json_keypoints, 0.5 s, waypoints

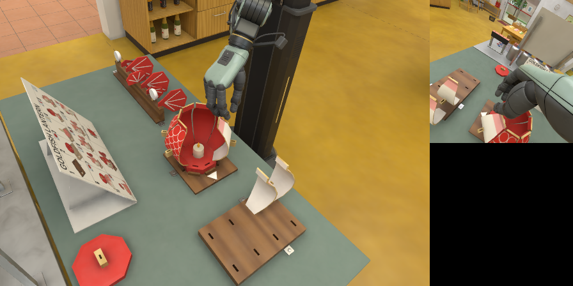R 418 337 1048, -2 18 -98, 100 10 -1, 16, tips 19 38 149, 31 73 150, 8 73 150, -13 48 80. Base. Camera 850 794 1584, -44 -52 -73, -80 60 6
{"arm": {"points": [420.7, 315.3, 1166.4, 399.9, 335.0, 1048.5, 435.6, 338.4, 1048.2], "thumb": [19.2, 38.4, 149.3], "index": [31.1, 73.5, 150.3], "middle": [7.9, 73.3, 149.9], "ring": [-13.4, 48.4, 79.6]}, "base": [0.0, 0.0, 0.000]}

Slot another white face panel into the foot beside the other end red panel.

{"arm": {"points": [428.3, 374.9, 1182.3, 407.4, 370.2, 1062.9, 436.1, 391.9, 1062.4], "thumb": [19.3, 38.3, 149.3], "middle": [7.8, 73.5, 150.0], "ring": [-13.4, 48.4, 79.7]}, "base": [-0.2, 0.0, 0.000]}
